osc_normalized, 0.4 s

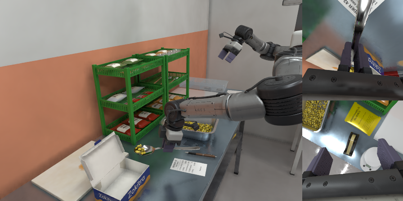R 473 11 340, 31 49 -82, 86 -51 1, 94. L 253 662 104, 22 11 -97, -88 46 -14, 10. Camera -265 1092 566, 76 -54 -36, -59 -81 -5

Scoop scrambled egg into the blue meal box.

[0.000, 0.000, 0.000, 0.000, 0.000, 0.000, -1.00, -0.078, 0.433, -0.010, -0.012, 0.002, 0.156, 1.00]
